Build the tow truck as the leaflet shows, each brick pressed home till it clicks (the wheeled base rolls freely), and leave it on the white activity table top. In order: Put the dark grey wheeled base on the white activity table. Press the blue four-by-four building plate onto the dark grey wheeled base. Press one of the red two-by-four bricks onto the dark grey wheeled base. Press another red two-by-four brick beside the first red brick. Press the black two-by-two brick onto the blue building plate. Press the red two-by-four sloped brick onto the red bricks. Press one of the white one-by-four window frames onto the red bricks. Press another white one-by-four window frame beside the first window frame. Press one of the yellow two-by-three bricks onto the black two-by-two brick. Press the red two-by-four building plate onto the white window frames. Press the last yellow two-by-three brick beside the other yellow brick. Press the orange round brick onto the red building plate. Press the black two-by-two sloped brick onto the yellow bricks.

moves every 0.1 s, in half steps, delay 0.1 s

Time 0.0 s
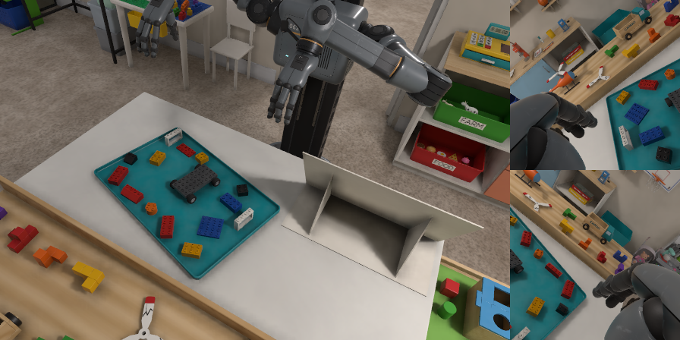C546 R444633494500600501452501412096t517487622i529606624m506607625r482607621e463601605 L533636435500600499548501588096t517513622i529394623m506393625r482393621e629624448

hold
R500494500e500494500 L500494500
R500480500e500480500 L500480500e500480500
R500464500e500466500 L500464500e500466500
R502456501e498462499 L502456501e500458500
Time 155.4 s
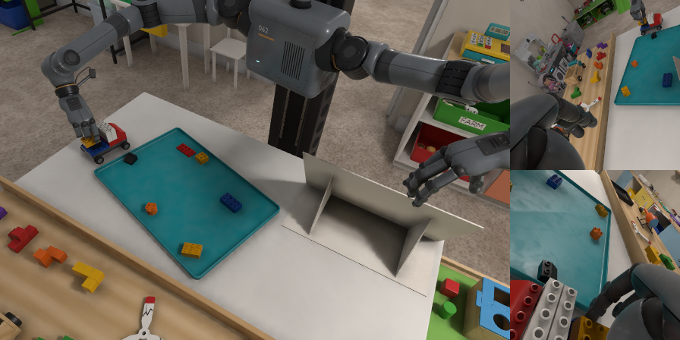C546 R389695456501600497556497417013t516526623i525566624m506545563r486543556e423631545 L595612347500600500600500503096t517513622i529394623m506393625r482393621e631604421

R505506506
R503502505t504520494i498481493
R501502503t501507499i499493499
Rt500499500i500501500
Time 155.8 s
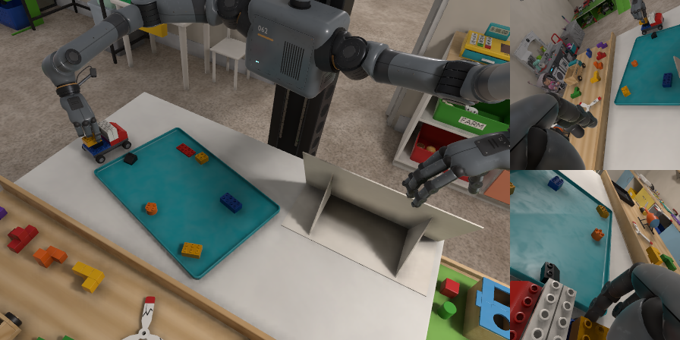C546 R390694457502600498556497417014t516526623i525567625m506545563r486543556e423630547 L595612347500600500600500503096t517513622i529394623m506393625r482393621e631604421

Rt500499500i500501500
Rt500498500i500501500
Rt500498500i500502500
Rt501494500i501505500m500500502r500499502
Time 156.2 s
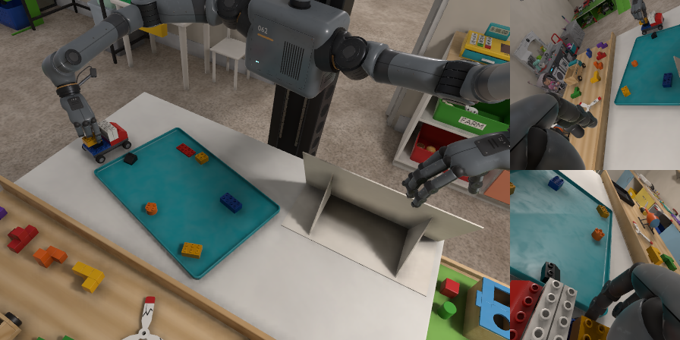C546 R390695457502600498556497417017t516523623i526569625m506545563r486543556e423630547 L594612347500600500600500503096t517513622i529394623m506393625r482393621e631604421

Rt501494500i501507500m500500506r500499505
Ri501505500r500497507
Ri500502500m500500506r500498507
Rm500500505r500499505
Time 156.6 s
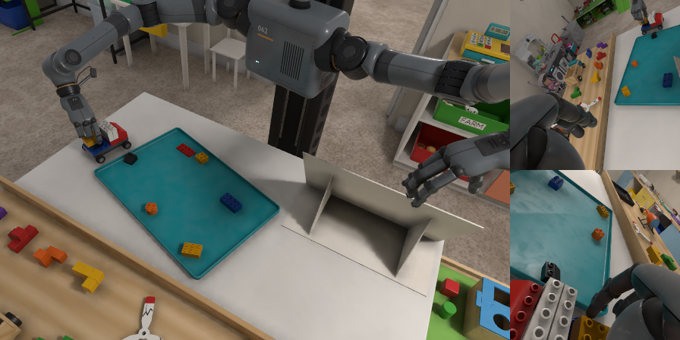C546 R390695457502600498556497417026t517518623i526575625m506545568r487541562e423630547 L594612347500600500600500503096t517513622i529394623m506393625r482393621e631604421

Rm500499505r500500503
Rm500499504
Rr500500501
hold
R500496500
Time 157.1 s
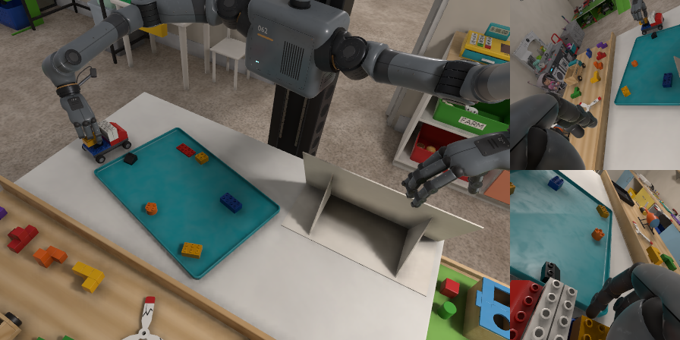C546 R390695457502600498556497417026t517517623i526575625m506544574r487540566e423630547 L594612347500600500600500503096t517513622i529394623m506393625r482393621e631604421

R500482500
R502464501
R510444501
R524432503t500497500i500503500
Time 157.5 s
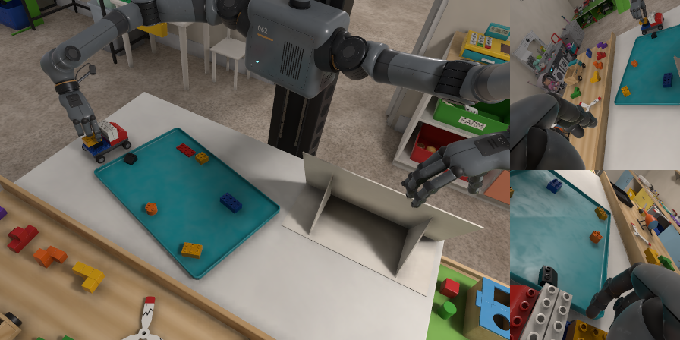C546 R390691457502600498556497417026t517517623i526575625m506544574r487540566e423629547 L594612347500600500600500503096t517513622i529394623m506393625r482393621e631604421

R555450506t500495500i500505500
R587478510500498500500
R601496510500496500500
R603502511501496498500e511468539
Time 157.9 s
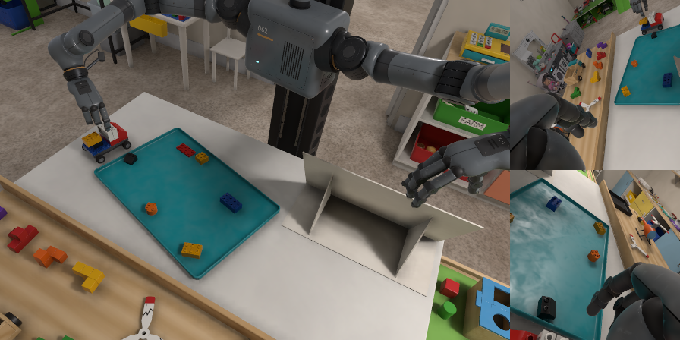C546 R402681458501600498556497417032t517513623i526579625m506544574r487540566e424622556 L594612347500600500600500503096t517513622i529394623m506393625r482393621e631604421

R601510510501496498500
R600518510
R600528510501496498500
R597534511
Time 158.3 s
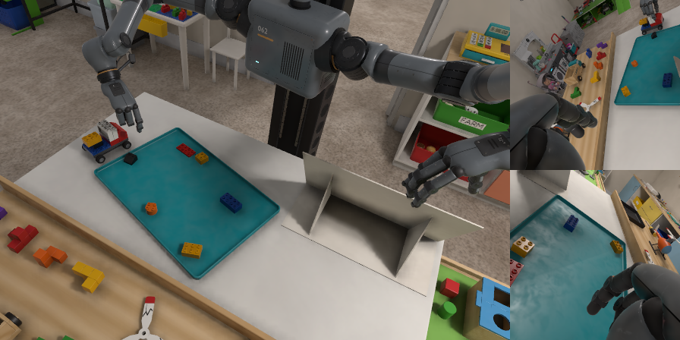C546 R424683460501600498558498419033t517512623i527580625m506544574r487540566e426616564 L594612347500600500600500503096t517513622i529394623m506393625r482393621e631604421

R595536510500498500500
R596534509500496500500
R592532507
R583528509
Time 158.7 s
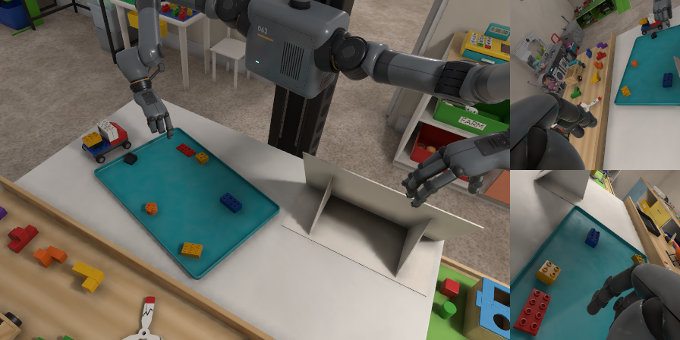C546 R445690463501600499560498420033t517512623i527580625m506544574r487540566e427617566 L594612347500600500600500503096t517513622i529394623m506393625r482393621e631604421

R563522507498498499500
R541514504
R520508502
hold
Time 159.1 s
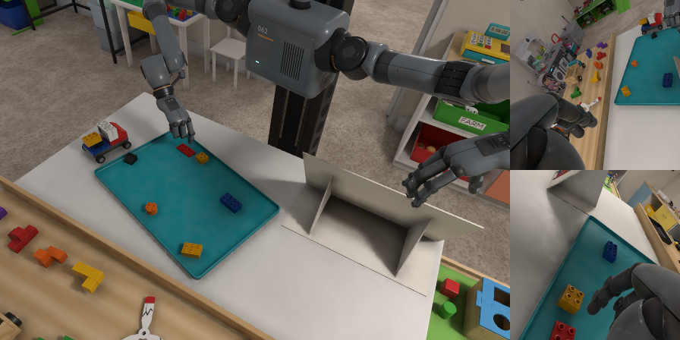C546 R460695464501600498561498421033t517512623i527580625m506544574r487540566e427620566 L594612347500600500600500503096t517513622i529394623m506393625r482393621e631604421

hold
hold
R497518501500496500500
R495538503500492500500
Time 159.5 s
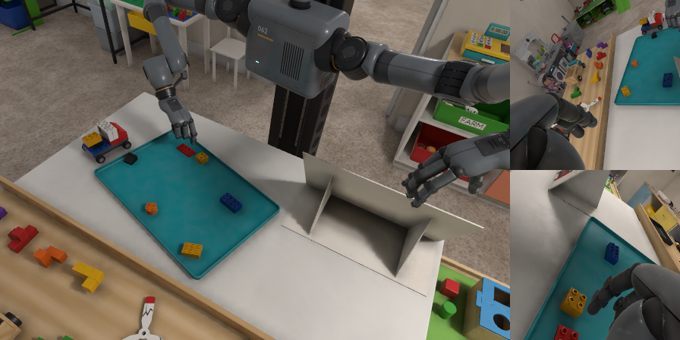C546 R460695464502600498562497421033t517512623i527580625m506544574r487540566e427620566 L594612347500600500600500503096t517513622i529394623m506393625r482393621e631604421

R497546501
R498544499
R500536500
R499524502
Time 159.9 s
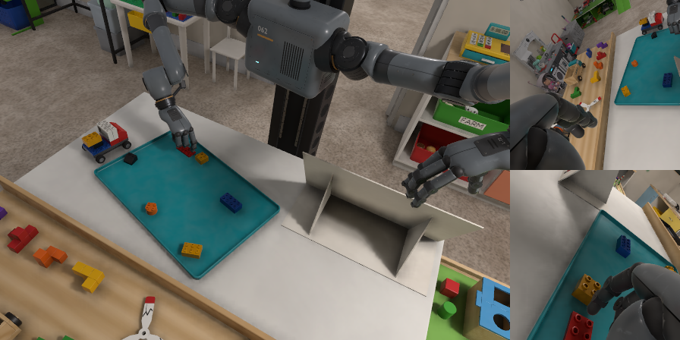C546 R460705464502600498564497423033t517512623i527580625m506544574r487540566e426626564 L594612347500600500600500503096t517513622i529394623m506393625r482393621e631604421

R499510502
R502502501
hold
R500500500
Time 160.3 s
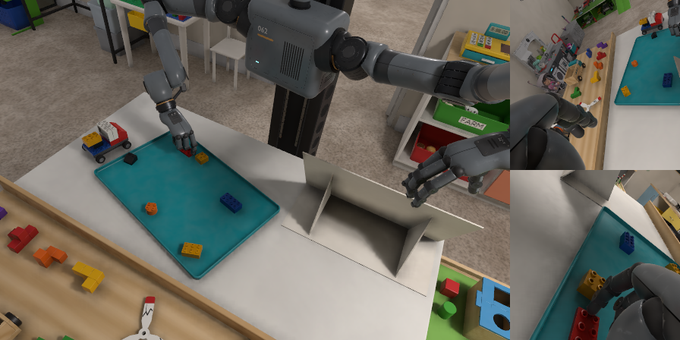C546 R460707464502600498564497423033t517512623i527580625m506544574r487540566e426628564 L594612347500600500600500503096t517513622i529394623m506393625r482393621e631604421

Re499494497
Rt500507500i499494500
Rt500512500i499489500
Rt501504500i500497500
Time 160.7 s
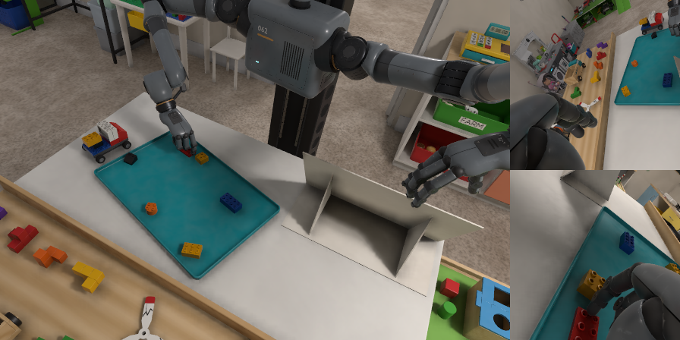C546 R460707464502600498564497423030t516514623i526578625m506544574r487540566e426627564 L594612347500600500600500503096t517513622i529394623m506393625r482393621e631604421

Rt501505500i500495499m500500499r500500499
Rm500500497r500500498
Rt501507500i500493499r500500497
R500500500t501507499m500500497
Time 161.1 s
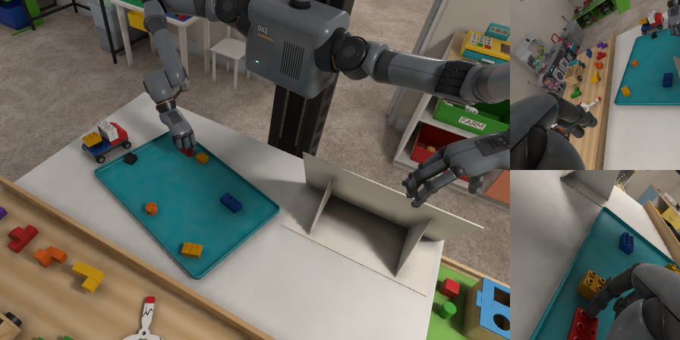C546 R460707464502600498564497423025t516518623i526575625m506544573r487540565e426627564 L594612347500600500600500503096t517513622i529394623m506393625r482393621e631604421

Rr500501498
R500498500t501507499i500494499
Rt501508499i499493499m500500499
R500498500t501508499i499492499m500500499r500500499
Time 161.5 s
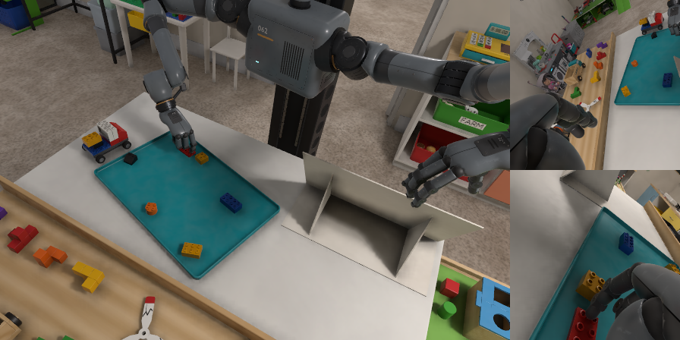C546 R460707464502600498564497423020t517521623i526572624m506544571r487541563e426627564 L594612347500600500600500503096t517513622i529394623m506393625r482393621e631604421

R500498500t501508499i500492499m500500498r500500498
R500496500t501509498i499491498m500500497r500500497
R500494500t501506499i500494499m500500497
R500488500m500500497r500500497
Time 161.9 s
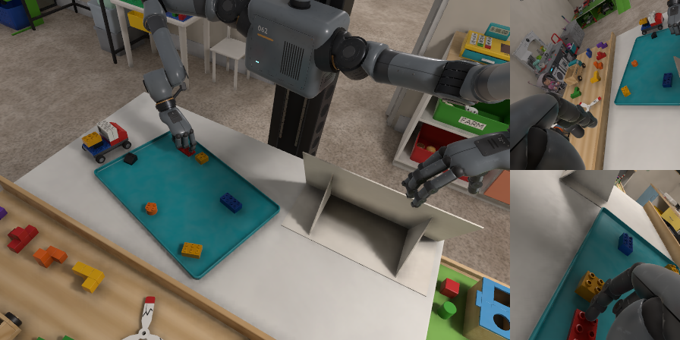C546 R460706464502600498564497423020t516522623i526572625m506544568r487541560e426626564 L594612347500600500600500503096t517513622i529394623m506393625r482393621e631604421

R500480500m500500497
R500470500r500501498
R500460500
R500460500m500501498r500501499
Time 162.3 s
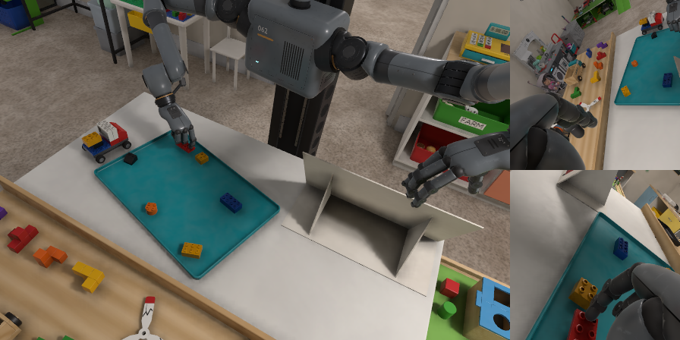C546 R460701464502600498564497423020t516522623i526572625m506544565r487542558e426624564 L594612347500600500600500503096t517513622i529394623m506393625r482393621e631604421

R502468501
R499482502
R500492500
R500498500501498498500
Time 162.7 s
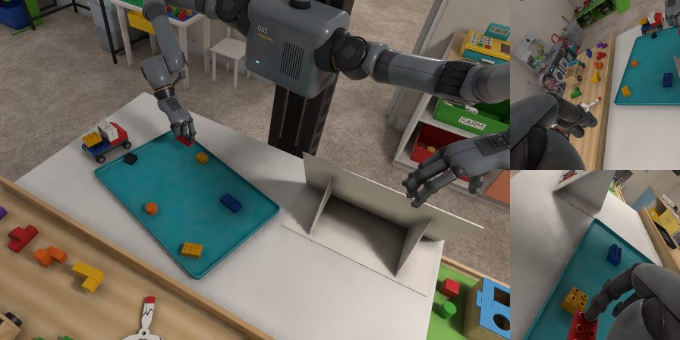C546 R460695464502600498564497423020t516522623i526572625m506545563r487542557e427620566 L594612347500600500600500503096t517513622i529394623m506393625r482393621e631604421

hold
R500500500
hold
R490494499
